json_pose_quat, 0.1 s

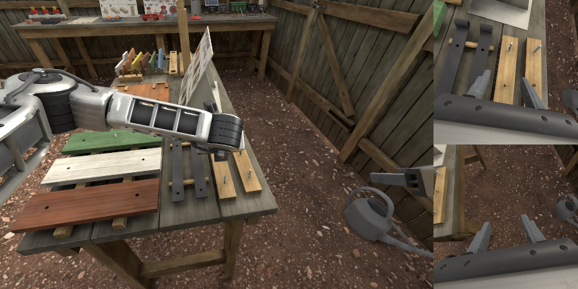R 449 -299 116, 61 26 -75, 38 -92 0, 60. L 513 100 61, 60 19 -77, 31 -95 0, 60. Base. Head 12 42. Camera 122 18 436, 73 16 -67, 21 -98 0
{"right": {"position": [0.449, -0.299, 0.116], "rotation": [0.070, -0.917, -0.182, -0.348], "gripper": 0.060}, "left": {"position": [0.513, 0.100, 0.061], "rotation": [0.053, -0.930, -0.145, -0.332], "gripper": 0.060}, "base": [0.000, 0.000, 0.000], "head": [0.211, 0.734]}

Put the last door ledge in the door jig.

{"left": {"position": [0.517, 0.096, 0.032], "rotation": [0.063, -0.926, -0.174, -0.331]}}
